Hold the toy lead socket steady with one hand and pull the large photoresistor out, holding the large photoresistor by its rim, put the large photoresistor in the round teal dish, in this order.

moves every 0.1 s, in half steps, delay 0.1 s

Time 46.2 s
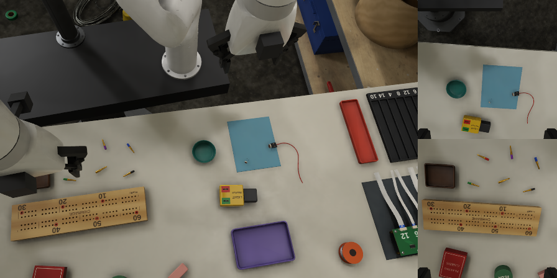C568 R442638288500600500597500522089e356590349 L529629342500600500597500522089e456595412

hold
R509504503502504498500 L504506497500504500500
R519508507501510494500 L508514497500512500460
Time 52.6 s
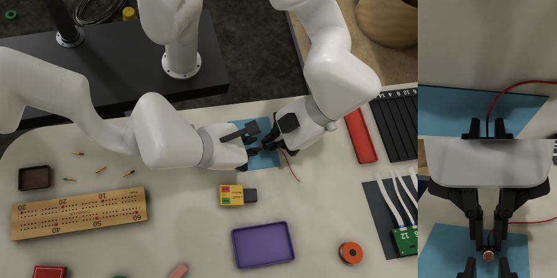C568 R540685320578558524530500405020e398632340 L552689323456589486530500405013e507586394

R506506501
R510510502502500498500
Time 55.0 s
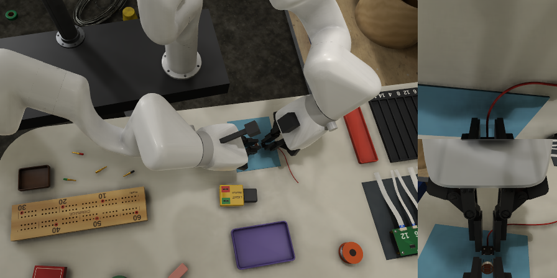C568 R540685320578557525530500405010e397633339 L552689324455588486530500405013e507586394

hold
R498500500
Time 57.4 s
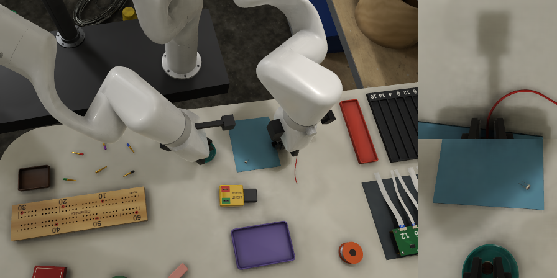C568 R512686320543590510522500403010e389611350 L560692326500600500530500405013e497584398

R500502500 L500502500
R500506498 L500504500
R499514496 L500506500
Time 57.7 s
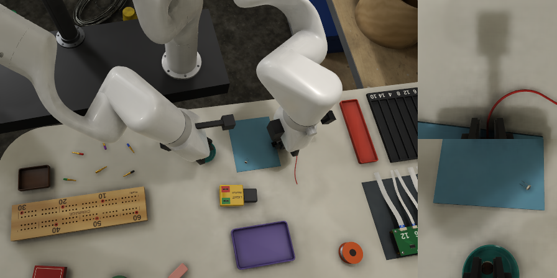C568 R512687320543590510522500403010e389611350 L560692326500600500530500405013e497584398

R499518496 L500508500
R500518498 L500506500
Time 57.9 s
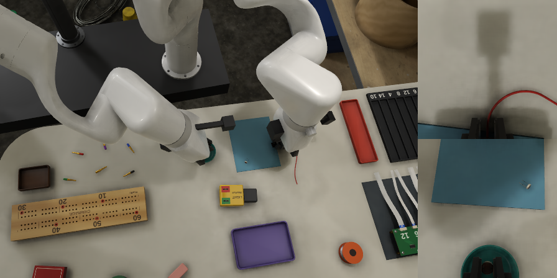C568 R511688319543590510522500403010e389612350 L560693326500600500530500405013e497584397

R502514500e505506507 L500504502
R500512500
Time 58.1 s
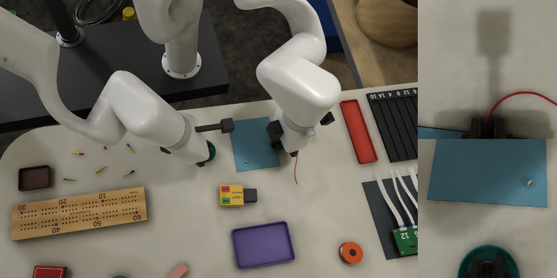C568 R511690319543590510522500403010e390613350 L560694326500600500530500405013e497584397

R500508500 L500502500
hold
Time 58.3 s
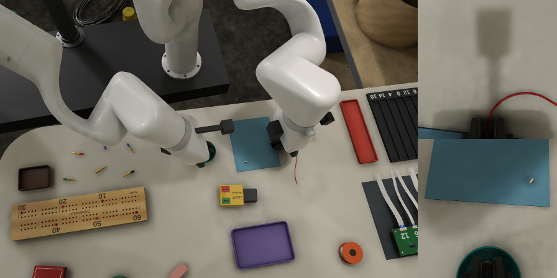C568 R511691319543590510523500403010e390613351 L560694326500600500530500405013e497584397

hold
hold
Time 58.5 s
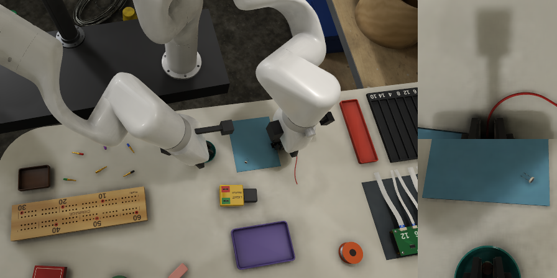C568 R511692319543590510522500403010e390613351 L560694326500600500530500405013e498585397

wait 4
R500498500
hold
hold
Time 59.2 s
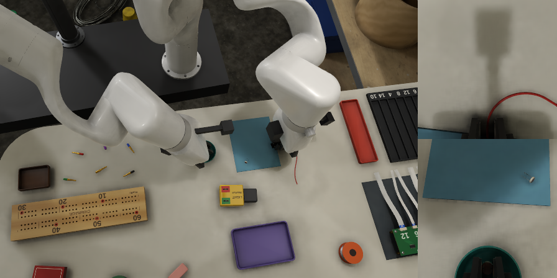C568 R511692319543590510522500403010e390613351 L560694326500600500530500405013e498585397

hold
R500500500500500500510 L500500500500500500510
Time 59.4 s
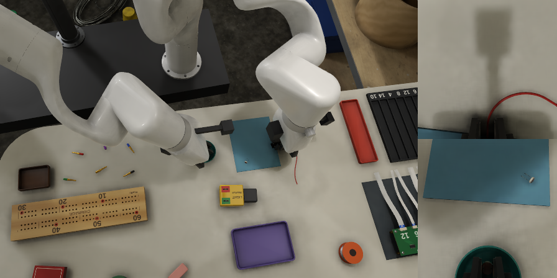C568 R511692319543590510522500403010e390613351 L560694326500600500530500405013e498585397

R500500500500500500505 L500500500500500500508
hold
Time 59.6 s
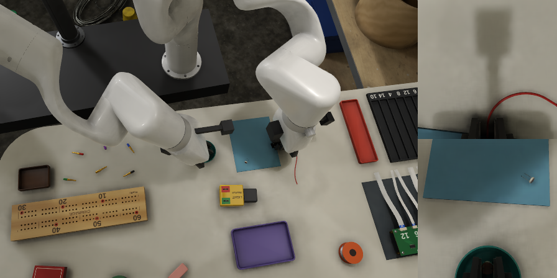C568 R511691319543590510522500403019e390613351 L560694326500600500530500405017e498585397

hold
L500498500
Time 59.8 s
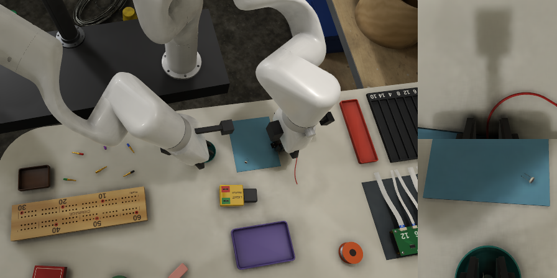C568 R511691319543590510522500403015e390613351 L560694326500600500530500405021e498585397

R498494498 L500492500
R498482498 L502482500
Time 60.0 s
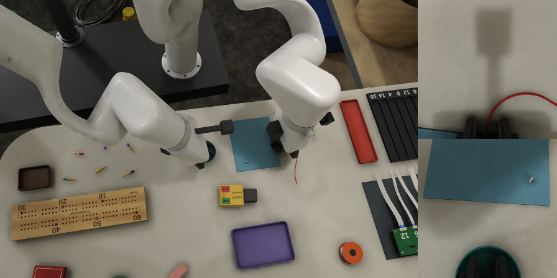C568 R511691319543590510522500403015e390613351 L559694326500600500530500405021e497584398

R496458499 L504460499
R492436499 L506438501
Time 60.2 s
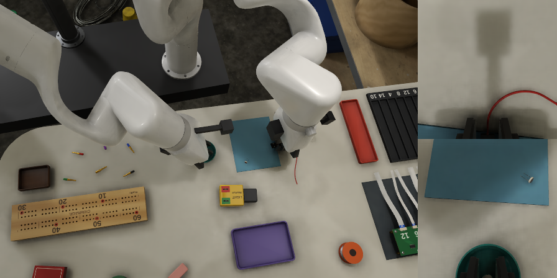C568 R511689319543590510522500403015e389611351 L560691326500600500530500405021e496584399

R490422498 L509424503
R490424498 L512424502
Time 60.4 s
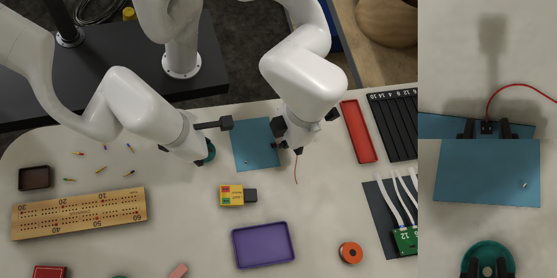C568 R510681319543590510522500403015e386608351 L560683326500600499530499405021e493584401

R492444499 L512444502
R496466501 L508464501
